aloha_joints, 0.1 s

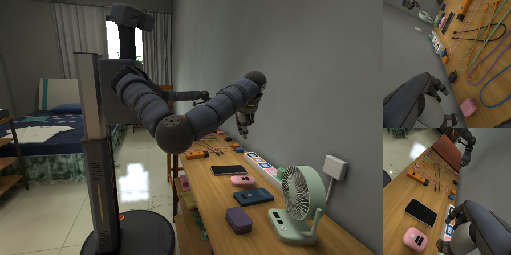R joints 45 63 -28 104 98 -85 -50, 488 -303 221, 14 -6 -99, 18 98 -3, 23, tips 15 20 124, 15 73 125, 7 43 74, -10 40 66, -21 39 59. L joints 47 54 -43 77 99 -65 -92, 613 331 104, 44 0 -90, -3 100 -2, 27, tips 15 -18 124, 15 -75 125, 7 -44 74, -10 -40 66, -21 -39 59. Torso joints 676. Base. Camera 139 -950 442, 21 94 -28, 98 -21 3
[0.828, 0.936, -0.743, 1.340, 1.733, -1.129, -1.598, 0.28, 0.015, -0.018, 0.124, 0.015, -0.075, 0.125, 0.007, -0.044, 0.074, -0.010, -0.040, 0.066, -0.021, -0.039, 0.059, 0.790, 1.094, -0.484, 1.823, 1.707, -1.489, -0.879, 0.23, 0.015, 0.020, 0.124, 0.015, 0.073, 0.125, 0.007, 0.043, 0.074, -0.010, 0.040, 0.066, -0.021, 0.039, 0.059, 0.676, 0.000, 0.000, 0.000]

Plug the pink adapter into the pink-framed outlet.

[0.828, 0.860, -0.736, 1.201, 1.717, -1.098, -1.762, 0.28, 0.015, -0.018, 0.124, 0.015, -0.075, 0.125, 0.007, -0.044, 0.075, -0.010, -0.040, 0.066, -0.021, -0.039, 0.059, 0.755, 1.183, -0.424, 1.979, 1.807, -1.479, -0.683, 0.24, 0.015, 0.019, 0.124, 0.015, 0.073, 0.126, 0.006, 0.043, 0.074, -0.010, 0.040, 0.066, -0.021, 0.039, 0.060, 0.677, 0.000, 0.000, 0.000]
